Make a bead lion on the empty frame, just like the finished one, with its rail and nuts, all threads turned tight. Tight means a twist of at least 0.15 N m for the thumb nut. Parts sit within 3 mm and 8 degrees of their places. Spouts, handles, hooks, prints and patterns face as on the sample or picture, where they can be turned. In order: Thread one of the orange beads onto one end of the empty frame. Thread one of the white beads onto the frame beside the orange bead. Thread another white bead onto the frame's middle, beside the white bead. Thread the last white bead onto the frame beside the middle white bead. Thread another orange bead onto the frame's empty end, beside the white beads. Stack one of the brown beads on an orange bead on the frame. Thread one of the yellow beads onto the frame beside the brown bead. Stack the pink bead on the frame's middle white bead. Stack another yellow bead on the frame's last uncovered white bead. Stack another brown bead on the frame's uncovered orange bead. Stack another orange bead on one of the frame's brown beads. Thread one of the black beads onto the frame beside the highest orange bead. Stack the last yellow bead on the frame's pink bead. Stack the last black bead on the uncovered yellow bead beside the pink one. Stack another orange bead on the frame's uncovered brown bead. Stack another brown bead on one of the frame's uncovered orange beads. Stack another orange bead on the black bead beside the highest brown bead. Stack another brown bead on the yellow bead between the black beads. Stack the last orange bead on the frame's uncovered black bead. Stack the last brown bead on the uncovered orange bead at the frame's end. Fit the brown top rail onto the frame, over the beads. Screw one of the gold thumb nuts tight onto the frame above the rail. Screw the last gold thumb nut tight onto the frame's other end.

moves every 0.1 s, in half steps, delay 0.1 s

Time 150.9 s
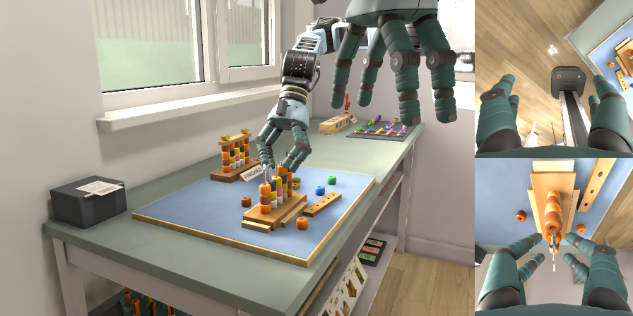C515 R524552436475588461585500447033t519475631i519525631m481524631r481476631e567485526 L543512347500600500476500597112t519566631i519434631m481434631r481566631e603468301

R478462503512520491500r500499500
R466476504517528485500e460472463
R460490506519534485500e453474454
R460500506518536483500e455474453
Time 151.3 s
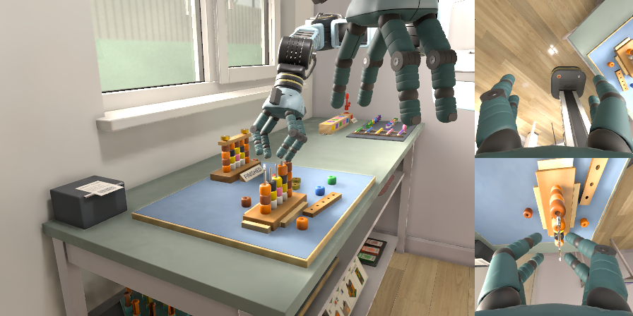C515 R521547436476592468579500439033t519475631i519525631m481524631r481475631e564482523 L543512347500600500476500597112t519566631i519434631m481434631r481566631e603468301

R459508508518536483500
R459518510518534481500
R459532510517534479500
R460548512516534480500
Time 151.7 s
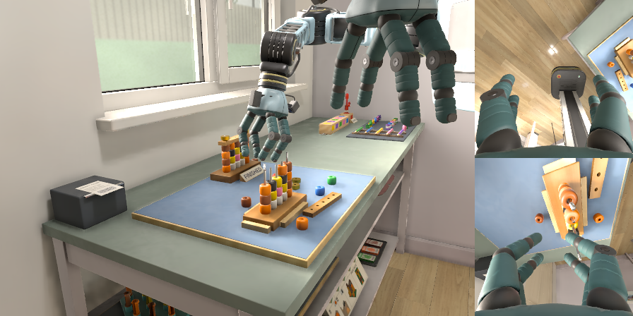C515 R513549438482597484563499422033t519475631i519525631m481524631r481475631e555479513 L543512347500600500477500597112t519566631i519434631m481434631r481566631e603468301

R459558510516536480500
R464564511514534480500
R466566511510530481500
R473560509509524485500
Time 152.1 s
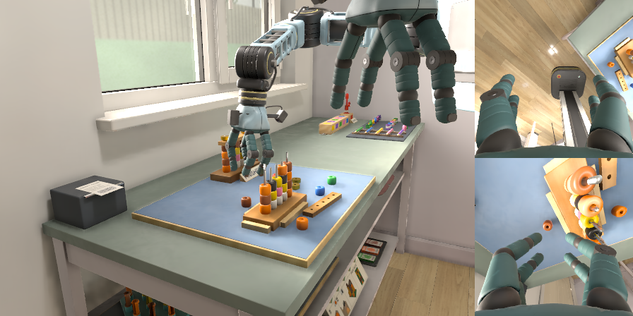C515 R506559440493600496546500411033t519475631i519525631m481524631r481475631e548482503 L542512347500600500477500597112t519566631i519434631m481434631r481566631e603468301

R481550507506518490500
R489534505502512493500
R493520504501508496500
R497510503
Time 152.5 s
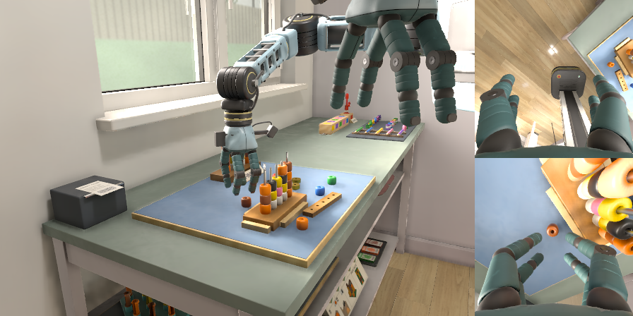C515 R503567441499600500537500407033t519475631i519525631m481524631r481475631e546485499 L542512347500600500477500597112t519566631i519434631m481434631r481566631e603468301

hold
hold
hold
R502510500
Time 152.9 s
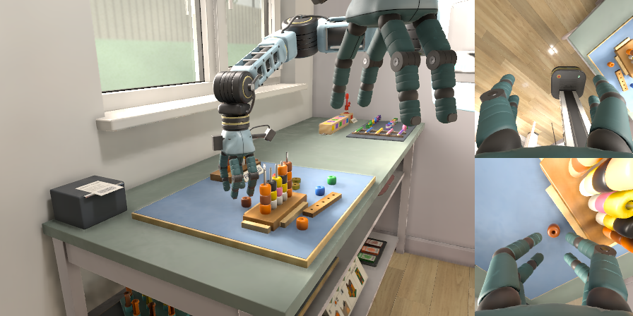C515 R502569442500600500535500406033t519475631i519525631m481524631r481475631e546486498 L543512347500600500476500597112t519566631i519434631m481434631r481566631e603468301

R502522500
R502532500
R502532501t500505500i500495500m500495500r500505500
R502526501
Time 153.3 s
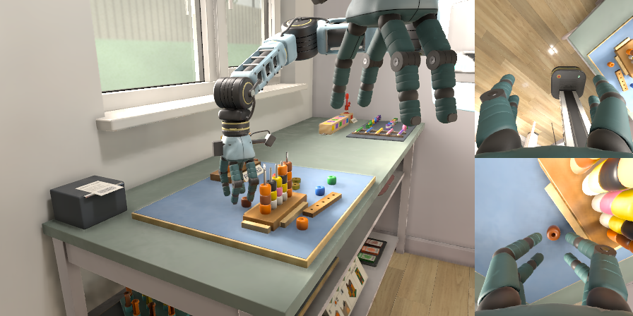C515 R502572441500600500535500406033t519475631i519525631m481524631r481475631e545488498 L543512347500600500476500597112t519566631i519434631m481434631r481566631e603468301

R502518500t500505500i500495500m500495500r500505500
Rt500505500i500495500m500495500r500505500
Rt500501500i500499500m500499500r500501500
Rt500504499i500493498m500494498r500507498
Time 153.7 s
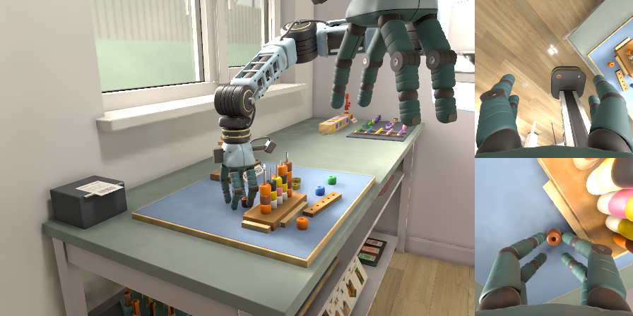C515 R502576441500600500535500406021t519482631i519519631m481518631r481481631e545489497 L543512347500600500477500597112t519566631i519434631m481434631r481566631e603468301

Rt500505498i500491497m500492497r500509497
hold
Rt500506499m500494499
R502488501t500505499i500492498
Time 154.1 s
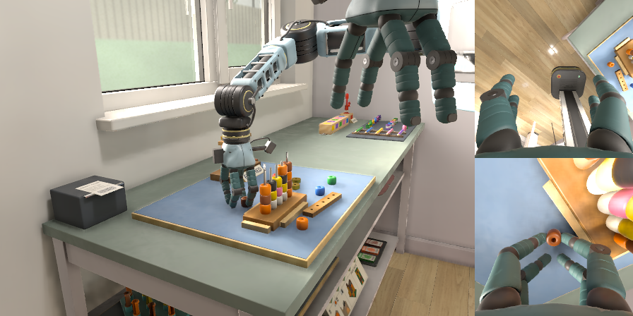C515 R502576441500600500535500406018t519483631i519517631m481512629r481489629e545489497 L543512347500600500476500597112t519566631i519434631m481434631r481566631e603468301

R504468499500498500500
R511440495500492500500
R519412487500480500500e504460509
R528400479500470500500e506452509
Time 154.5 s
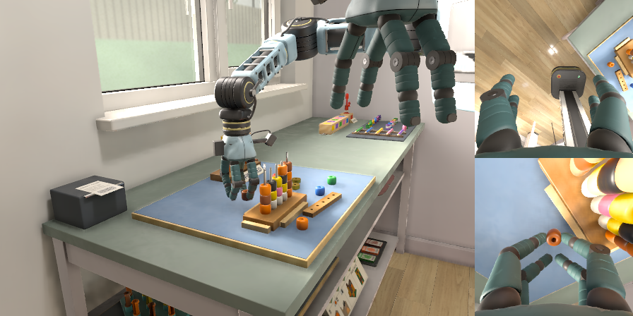C515 R503568441500600500539500408018t519483631i519517631m481509629r481490628e546486499 L542512347500600500477500597112t519566631i519434631m481434631r481566631e603468301

R536406472500464500500
R542422471502460500500
R544436470502456500500
R544444470500456500500
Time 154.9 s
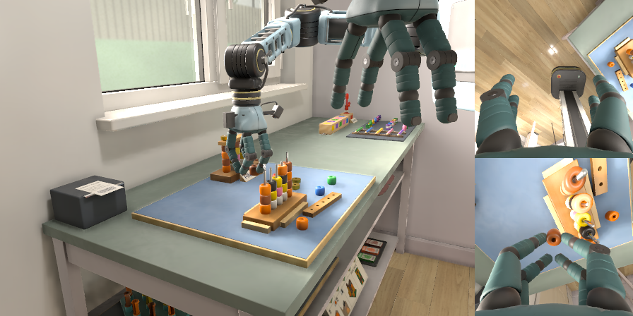C515 R509553436499600500559501419018t519483631i519517631m481509629r481490628e547479500 L543512347500600500476500597112t519566631i519434631m481434631r481566631e603468301

R544452469500456498500
R542460471500458498500
R539470474500462498500
R532482480500468500500
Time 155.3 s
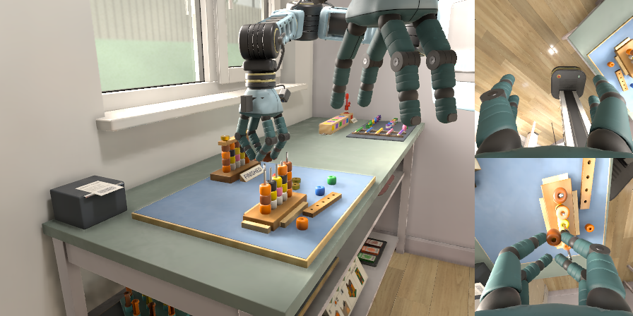C515 R515546431500600500575500434018t519483631i519517631m481509629r481490628e547477500 L543512347500600500476500597112t519566631i519434631m481434631r481566631e603468301

R525492485500476500500
R518498489500484500500
R513500493500490500500
hold
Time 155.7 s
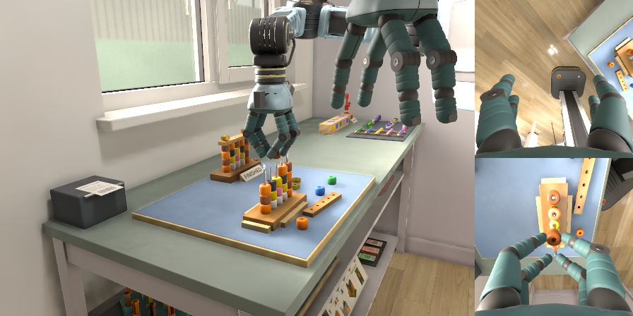C515 R520545429500600500584500446018t519483631i519517631m481509629r481490628e547476499 L543512347500600500477500597112t519566631i519434631m481434631r481566631e603468301

hold
hold
R503508503
R503516503
R503524503
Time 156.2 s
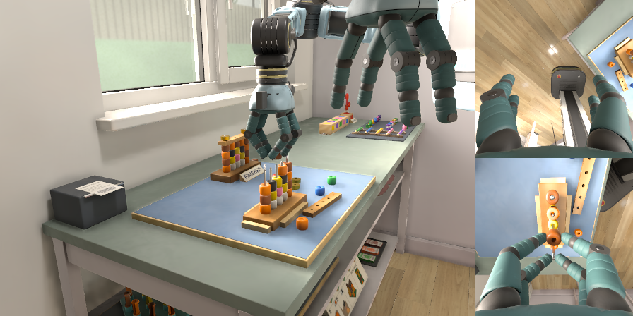C515 R520545428500600500585500447018t519483631i519517631m481509629r481490628e547476499 L543512347500600500476500597112t519566631i519434631m481434631r481566631e603468301

R502526501
R502530501
R500534502t500504499i500494498
R502534501t500501500i500498500
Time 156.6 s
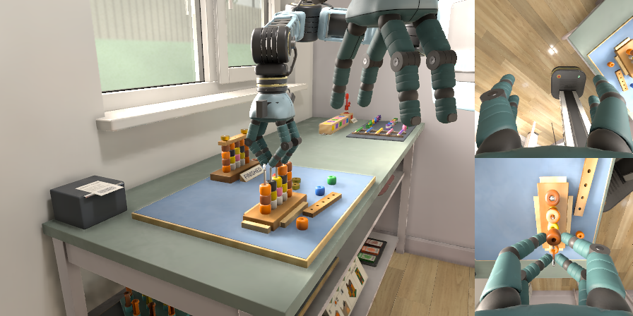C515 R520550429500600500585500447018t519483631i519517631m481509629r481490628e547478499 L543512347500600500476500597112t519566631i519434631m481434631r481566631e603468301

R502528501t500499500i500501500m500501500r500499500
R502518501t500497500i500503500m500504500r500497500
Rt500495500i500505500m500506501r500494501
Rt500492500i500508500m500512502r500489502
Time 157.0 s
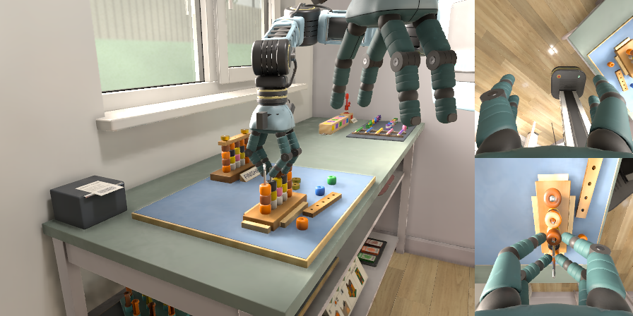C515 R520555429500600500585500447022t519481631i519519631m481511629r481489628e546480498 L543512347500600500476500597112t519566631i519434631m481434631r481566631e603468301

Rt500495500i500505500m500512502r500489502
Rr500491502
Rm500506501r500494501
R502486500500498500500
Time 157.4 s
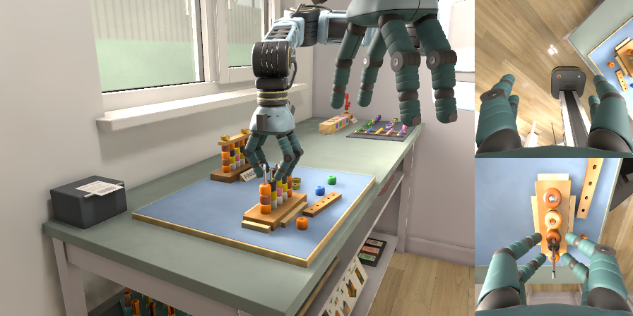C515 R520555429500600500585500447033t519475631i519525631m481522631r481478631e546480498 L543512347500600500476500597112t519566631i519434631m481434631r481566631e603468301

R502466500
R506444492500490500500
R514430480500480500500e502466491
R523436468500468500500
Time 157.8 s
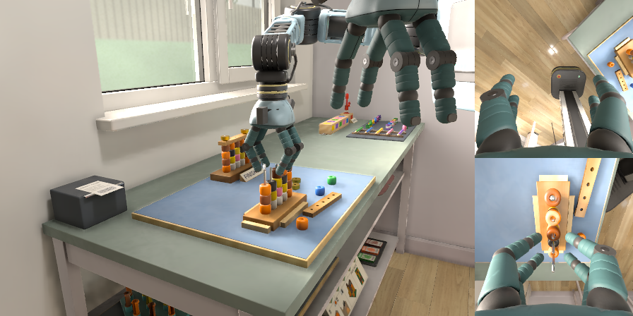C515 R520550428500600500586500449033t519475631i519525631m481524631r481476631e547477498 L543512347500600500476500597112t519566631i519434631m481434631r481566631e603468301

R528460462500460500500
R529490460500456500500
R527514460500456500500
R527528460500456500500
